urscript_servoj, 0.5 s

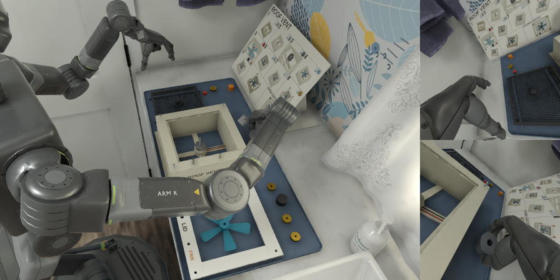R joints 69 24 -60 53 87 -66 -46, 623 -142 36, 0 0 -100, 44 90 0, 43, tips 15 17 124, 24 75 125, 7 75 125, -10 40 62, -21 39 56. L joints 41 29 -11 111 31 -106 20, 504 271 148, 0 0 -100, -100 0 0, 96, tips 15 12 123, 24 -105 124, 6 -106 125, -10 -40 66, -22 -39 60. Torso joints 347. Base. Camera 38 -630 822, 42 53 -74, 80 -61 2
servoj([1.2013, 0.4200, -1.0474, 0.9176, 1.5268, -1.1540, -0.8111]) # right
rq_move(141) # right
set_thumb([0.015, 0.017, 0.124]) # right
set_index([0.024, 0.075, 0.125]) # right
set_middle([0.007, 0.075, 0.125]) # right
set_ring([-0.010, 0.040, 0.062]) # right
set_little([-0.021, 0.039, 0.056]) # right
servoj([0.7135, 0.5086, -0.1962, 1.9388, 0.5333, -1.8547, 0.3553]) # left
rq_move(0) # left
set_thumb([0.015, 0.012, 0.123]) # left
set_index([0.024, -0.105, 0.124]) # left
set_middle([0.006, -0.106, 0.125]) # left
set_ring([-0.010, -0.040, 0.066]) # left
set_little([-0.022, -0.039, 0.060]) # left
set_torso([0.347])
set_base([0.000, 0.000, 0.0000])

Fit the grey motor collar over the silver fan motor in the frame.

servoj([1.3232, 0.4532, -1.0383, 1.0603, 1.6734, -1.4188, -0.9457]) # right
rq_move(181) # right
set_thumb([0.017, 0.038, 0.120]) # right
set_index([0.023, 0.064, 0.123]) # right
set_middle([0.006, 0.065, 0.122]) # right
set_ring([-0.010, 0.041, 0.057]) # right
set_little([-0.021, 0.041, 0.052]) # right
servoj([0.7163, 0.5086, -0.1962, 1.9389, 0.5340, -1.8572, 0.3554]) # left
set_ring([-0.010, -0.040, 0.067]) # left
set_little([-0.021, -0.039, 0.060]) # left
set_base([0.000, 0.000, -0.0001])
